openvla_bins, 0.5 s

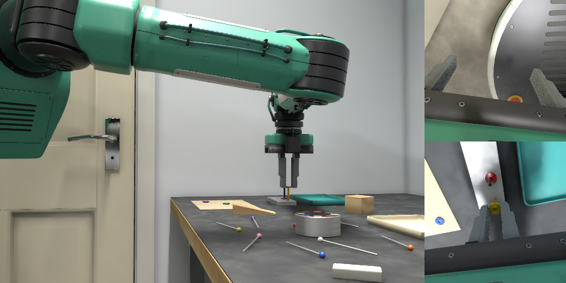R 188 102 1075, -1 100 -2, 99 1 11, 17. L -608 599 967, 6 100 4, 60 0 -80, 110. Camera 979, 0 -100 3

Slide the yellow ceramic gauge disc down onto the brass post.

129 146 128 128 128 128 26 128 128 128 128 128 128 255
